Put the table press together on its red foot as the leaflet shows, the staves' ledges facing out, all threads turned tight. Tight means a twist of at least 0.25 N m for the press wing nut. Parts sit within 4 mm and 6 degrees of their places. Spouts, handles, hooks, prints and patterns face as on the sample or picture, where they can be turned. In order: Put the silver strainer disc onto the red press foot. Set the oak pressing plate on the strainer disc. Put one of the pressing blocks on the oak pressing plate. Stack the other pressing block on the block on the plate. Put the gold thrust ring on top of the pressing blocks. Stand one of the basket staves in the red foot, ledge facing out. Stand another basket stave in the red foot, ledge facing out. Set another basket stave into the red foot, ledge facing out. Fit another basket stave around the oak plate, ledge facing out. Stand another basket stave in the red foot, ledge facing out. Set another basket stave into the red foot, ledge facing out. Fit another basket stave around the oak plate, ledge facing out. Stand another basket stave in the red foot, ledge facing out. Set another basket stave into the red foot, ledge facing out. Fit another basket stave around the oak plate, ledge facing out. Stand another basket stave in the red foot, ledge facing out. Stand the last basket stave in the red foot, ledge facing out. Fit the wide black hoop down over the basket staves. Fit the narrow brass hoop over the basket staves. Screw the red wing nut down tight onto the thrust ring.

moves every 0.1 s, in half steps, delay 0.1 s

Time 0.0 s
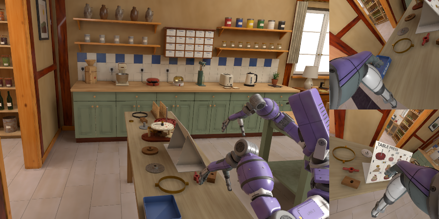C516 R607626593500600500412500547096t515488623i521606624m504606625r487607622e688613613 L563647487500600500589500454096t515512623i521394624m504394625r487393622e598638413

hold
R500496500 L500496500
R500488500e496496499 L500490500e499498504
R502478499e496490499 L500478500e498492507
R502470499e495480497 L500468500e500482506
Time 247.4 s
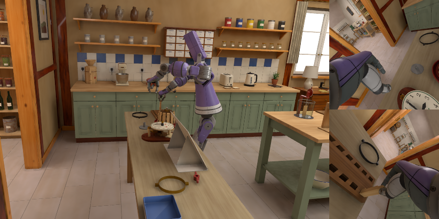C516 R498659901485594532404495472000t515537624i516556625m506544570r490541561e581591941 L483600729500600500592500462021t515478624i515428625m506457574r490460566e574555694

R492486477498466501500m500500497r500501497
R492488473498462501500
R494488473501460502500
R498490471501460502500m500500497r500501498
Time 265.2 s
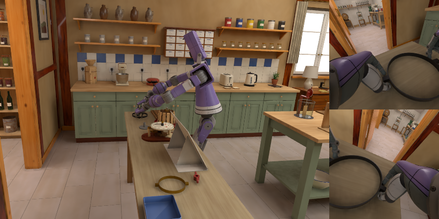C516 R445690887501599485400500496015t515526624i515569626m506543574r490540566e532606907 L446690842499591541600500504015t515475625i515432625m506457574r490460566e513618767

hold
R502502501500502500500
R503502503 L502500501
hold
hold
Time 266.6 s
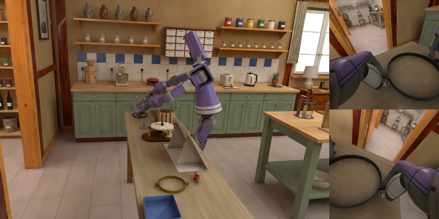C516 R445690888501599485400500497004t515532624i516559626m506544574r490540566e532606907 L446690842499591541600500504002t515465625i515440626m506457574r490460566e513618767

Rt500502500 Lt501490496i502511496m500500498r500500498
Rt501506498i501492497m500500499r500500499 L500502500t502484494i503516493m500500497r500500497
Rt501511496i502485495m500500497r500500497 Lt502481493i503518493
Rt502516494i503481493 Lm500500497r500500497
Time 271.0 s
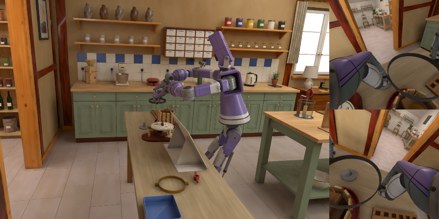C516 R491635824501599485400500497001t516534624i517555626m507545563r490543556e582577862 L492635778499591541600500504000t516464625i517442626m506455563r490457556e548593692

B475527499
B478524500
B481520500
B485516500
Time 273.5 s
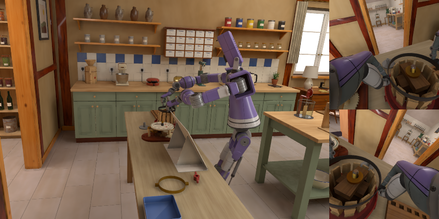C516 R508652819500599483402496479001t516534624i517555626m507545563r490543556e602587846 L517651774488592538598503522000t516464625i517442626m506455563r490457556e563604687

R500506500 L500508500
R500510500502500499500 L500512500502502499500
R501510502 L498512501
R501510502 L498512499
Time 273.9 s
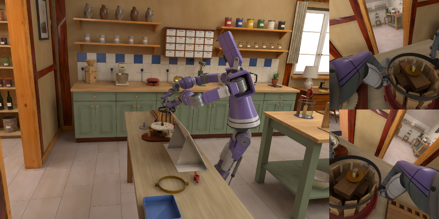C516 R508653819500599484402497479001t516534624i517555626m507545563r490543556e601587846 L517653774489592539598503521000t516464625i517442626m506455563r490457556e564605687

R501510502 L500512500
R500510500 L502512499
R500510500 L500510500
R500512500 L500510500501500502500
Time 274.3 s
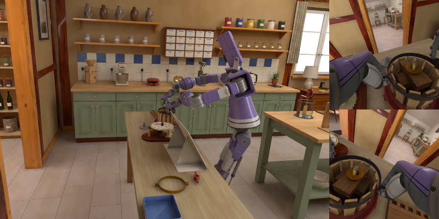C516 R508656819500599484402497479001t516534624i517555626m507545563r490543556e601588845 L517656774489592539598503521000t516464625i517442626m506455563r490457556e564606687

R500512500 L500510500
R500512500 L500512500
R500510500 L500510500
R500510500 L500512500
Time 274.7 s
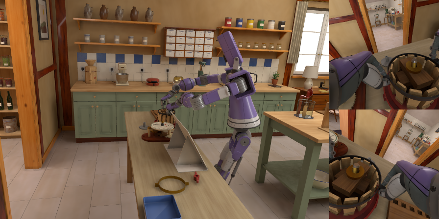C516 R508658819500599484402497480001t516534624i517555626m507545563r490543556e601590845 L517658774488591539598504521000t516464625i517442626m506455563r490457556e565607687

R500510500 L500512500
R500512500 L500512500
R500512500 L500510500
R502512499t502517494 L502510499
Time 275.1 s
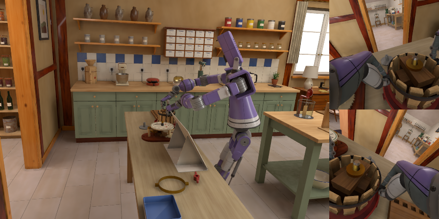C516 R508661819500599484402497479001t516534624i517555626m507545563r490543556e600591844 L517661774488591539598504521000t516464625i517442626m506455563r490457556e565609687

R502510499 L502508499
L500506500
hold
hold
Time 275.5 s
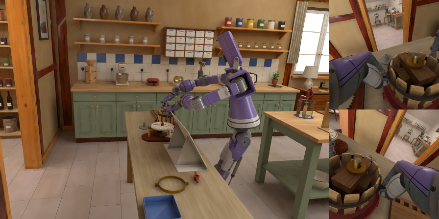C516 R508663819500599484402497479001t516534624i517556626m507545563r490543556e600592844 L517662774488591539598504521000t516464625i517442626m506455563r490457556e566610687

R500514500 L500514500
R500532500e493510490 L500532500e505508505
R500546500 L500546500e508514508
R498548501 L500548500e511518509
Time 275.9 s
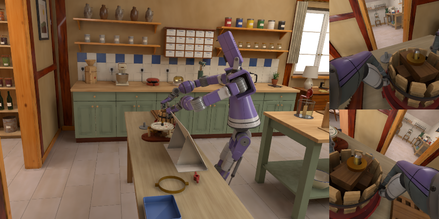C516 R508667819500599484402497479001t516534624i517556626m507545563r490543556e600594843 L517667774488591539598504521000t516464625i517442626m506455563r490457556e567611688

R502546499 L502544499e510518507
R500530500 L502530499t503483494
R500514500 L500512500
L500504500
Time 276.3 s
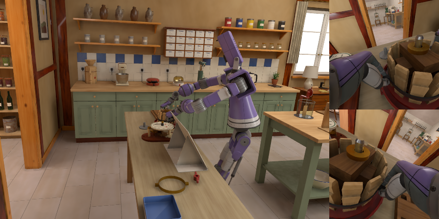C516 R508675819500599484402497479001t516534624i517556626m507545563r490543556e598598839 L517675774488591539598504521000t516464625i517442626m506455563r490457556e569614690

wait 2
Rt501512496i501488496 Lt502487496i501514495
Rt500504499i500496499 Lt501496499i500505499
Rt500499500i500501500 Lt500501500i500499500
Rt500499500 Lt500501500i501499500
Rt500498500i500502500 Lt500502500i500498500
Rt500498500i500502500 Lt500502500i500498500
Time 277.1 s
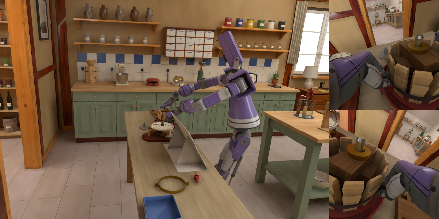C516 R508675819500599484402497479003t515533624i516557626m507545563r490543556e598599839 L517675774488591539598504521003t516465625i516441626m506455563r490457556e569614690

Rt500494500i499507499m500500502r500499502 Lt500505499i499495499m500500502r500501502
Rt500494500i499509499m500501504r500499505 Lt499509499i499491499r500501505
Rt500497500i499507499m500499507r500499505 Lt499508500i499493500m500501507r500501505
Ri499503500m500499504r500499505 Lt499505500i499496500m500501504r500501505
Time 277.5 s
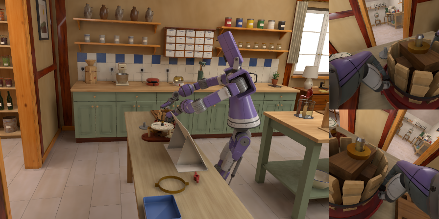C516 R508675819500599484402497479013t515527624i516565625m507545566r490542559e598599839 L517675774488591539598504521012t516472624i516434625m506455564r490458559e569614690

Rm500497505r500499505 Lm500501508r500501505
Rm500499504r500499505 Lr500501504
Lm500500505r500501504
hold
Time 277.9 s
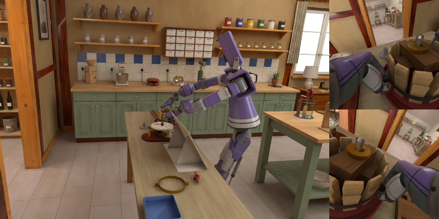C516 R508675819500599484402497479012t515527624i515566625m507543572r490540565e598599839 L517675774488591539598504521015t515475624i515432626m506457572r490459564e569614690

Rm500501502
hold
Lm500500501
hold
R500498500 L500498500
R500484500 L500484500
R500466500 L499466498
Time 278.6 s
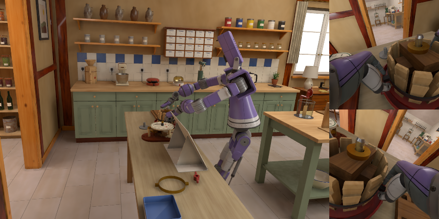C516 R508675819500599484402497479012t515527624i515566625m507544574r490540566e598599839 L517675774488591539598504521015t515475624i515432626m506457574r490459566e569614690

R501450502 L499452498
R504442507 L502444491499502498500
R519436517502502499500 L508438471498512499500e483464449
R537428529504502501500 L514434446498522499500e483454419
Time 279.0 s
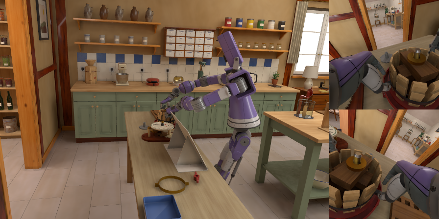C516 R508664820500599484402497480012t515527624i515566625m507544574r490540566e600593843 L518664772489591539598503519015t515475624i515432626m506457574r490459566e567611687

R555426532504502501500 L519430434496530499500e490446405
R565424531502502499500 L518422432496534499500
R571424530502502499500 L519416434495538497500
R572426527502502499500 L522418438495538497500
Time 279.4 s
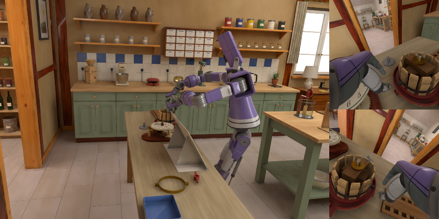C516 R520648826499599487402497482012t515527624i515566625m507544574r490540566e612584853 L521649759497593538600504498015t515475624i515432626m506457574r490459566e565601669

R572428525504502499500 L525418441494536500500
R574426527 L529414440494538500500e520430424
R575426529503502497500 L533414441496538499500e527430428
R575428529503502497500 L536416442496536499500e533438433
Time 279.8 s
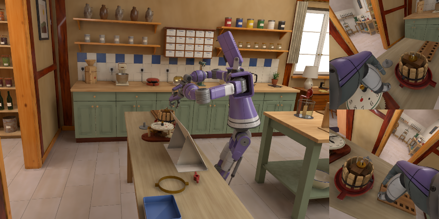C516 R536633832499599490402497483012t515527624i515566625m507544574r490540566e629577860 L527631746507594533596503471015t515475624i515432626m506457574r490459566e568588652

R572428527504502499500 L537422448496534499500e536450442
R573428529504500499500 L536430452496534499500e534458451
R572426534506500498500 L529446463498526501500
R569428532506502498500 L518470476499518498500
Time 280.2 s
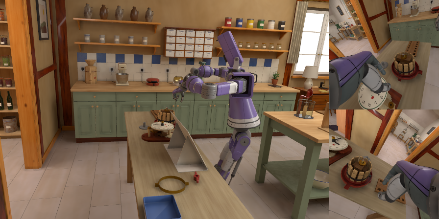C516 R551618838499600493401498484012t515527624i515566625m507544574r490540566e646573862 L535616735514595528586503449015t515475624i515432626m506457574r490459566e575576640

R563430532506502498500 L507486490499510498500
R559434531506502498500
R545446527506502498500
R530464518506502498500
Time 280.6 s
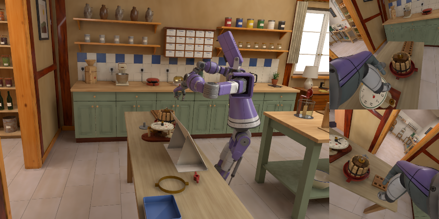C516 R564604845499600498401499486012t515527624i515566625m507544574r490540566e659573862 L537613733516595527583502444015t515475624i515432626m506457574r490459566e577575637

R513482509
R503494503501500498500
hold
hold
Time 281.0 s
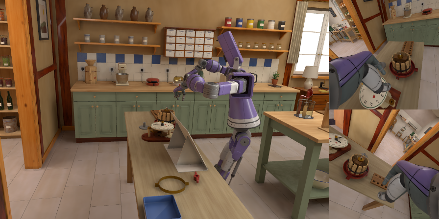C516 R567601847500600500401500487012t515527624i515566625m507544574r490540566e661573861 L537613733516595527583502444015t515475624i515432626m506457574r490459566e577575637

hold
B500501500
B500503500
B500506500
B500509500
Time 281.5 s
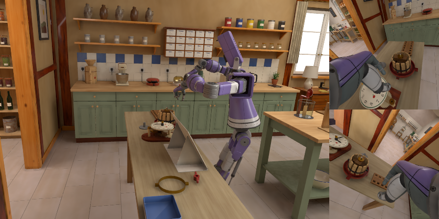C516 R567601846500600500401500487012t515527624i515566625m507544574r490540566e661573861 L537613733516595527583502444015t515475624i515432626m506457574r490459566e577575636

B499512500
B499514500
B499516499
B499518499
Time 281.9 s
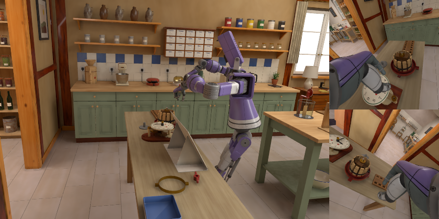C516 R567601841500600500401500487012t515527624i515566625m507544574r490540566e661573856 L536613727516595527583502444015t515475624i515432626m506457574r490459566e577575632

B499521500
B499523500
B499525500
B498527499
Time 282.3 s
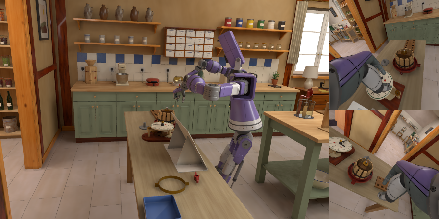C516 R566601832500600500401500487012t515527624i515566625m507544574r490540566e660573848 L536613719516595527583502444015t515475624i515432626m506457574r490459566e576575623

B498530499
B498532499
B498533500
B498534500
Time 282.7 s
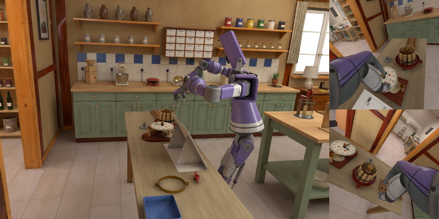C516 R565601820500600500401500487012t515527624i515566625m507544574r490540566e660573836 L535613706516595527583502444015t515475624i515432626m506457574r490459566e575575611

B498536500
B498538499
B498538499
B498539499
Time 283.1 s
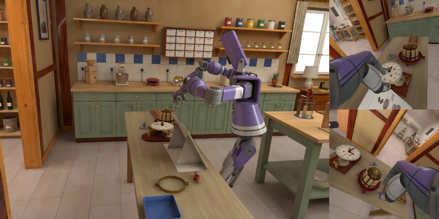C516 R564601805500600500401500487012t515527624i515566625m507544574r490540566e658573821 L534613691516595526583502444015t515475624i515432626m506457574r490459566e574575596

B498539499
B498541499
B498541500
B498542500
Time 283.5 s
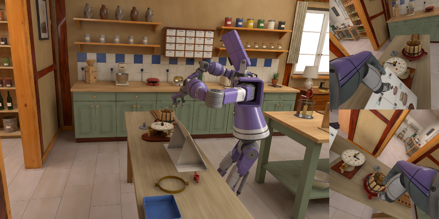C516 R563601788500600500401500488012t515527624i515566625m507544574r490540566e657573804 L532613675516595526583502444015t515475624i515432626m506457574r490459566e572575580

B498542499
B498542499
B498542499
B497541500
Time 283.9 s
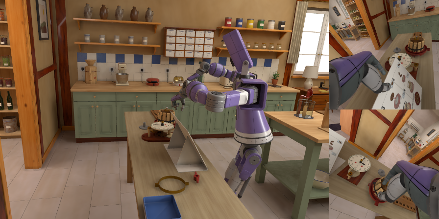C516 R562601771500600500401500488012t515527624i515566625m507544574r490540566e656573787 L531613657516595526583502444015t515475624i515432626m506457574r490459566e570575563

B497540499
B498540499
B498540499
B498538500
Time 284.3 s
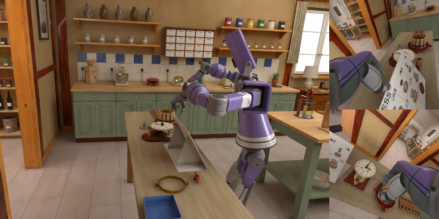C516 R561601754500600500401500488012t515527624i515566625m507544574r490540566e655573769 L529613641516595526582502443015t515475624i515432626m506457574r490459566e569575546

B498537500
B498536499
B498534499
B498533499
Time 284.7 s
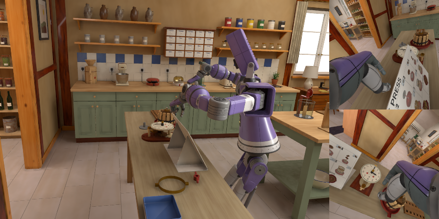C516 R560601738500600500401500488012t515527624i515566625m507544574r490540566e654573753 L528613625516595526582502443015t515475624i515432626m506457574r490459566e567575530

B499531500
B499529500
B498528500
B498526499
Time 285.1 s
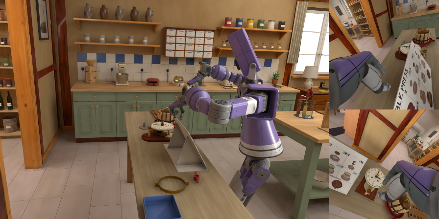C516 R558601725500600500401500488012t515527624i515566625m507544574r490540566e653573740 L526613612516595526582502443015t515475624i515432626m506457574r490459566e566575517

B499524499
B499522500
B499519500
B499516500
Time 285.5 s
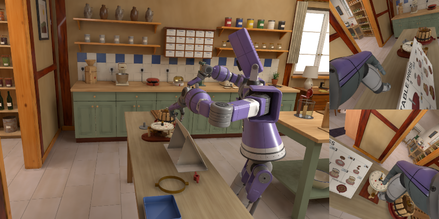C516 R558600715500600500401500488012t515527624i515566625m507544574r490540566e652573730 L526613602516595527582502443015t515475624i515432626m506457574r490459566e565575506

B499514500
B499512500
B500509500
B500507500
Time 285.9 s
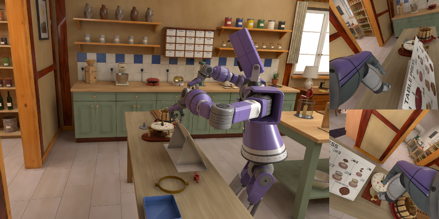C516 R557600710500600500401500488012t515527624i515566625m507544574r490540566e652573724 L525613597516595527582502443015t515475624i515432626m506457574r490459566e564575500

hold
hold
hold
hold
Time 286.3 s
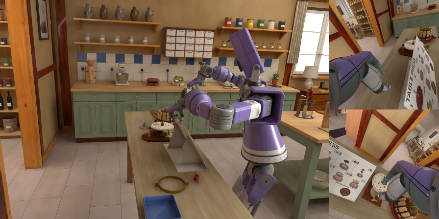C516 R557600709500600500401500488012t515527624i515566625m507544574r490540566e651573722 L525613596516595526582502443015t515475624i515432626m506457574r490459566e564575499

hold
hold
L501508483500504500500
L503522466500508500500
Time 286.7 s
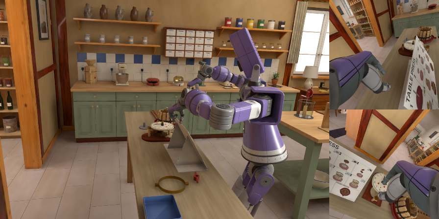C516 R557601709500600500401500488012t515527624i515566625m507544574r490540566e651573722 L525613596516595526582502443015t515475624i515432626m506457574r490459566e564575499

L508546448498518501500
L516568439497526503500
L521582436497530503500
L526590439497532503500
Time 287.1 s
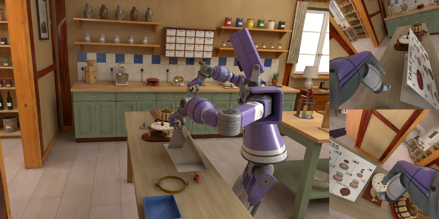C516 R557601709500600500401500488012t515527624i515566625m507544574r490540566e651573722 L528624584518596522573502432015t515475624i515432626m506457574r490459566e571578492

L531596439497534503500
L532594443497534503500
L532596445497534503500
L533596447497532503500e522518490
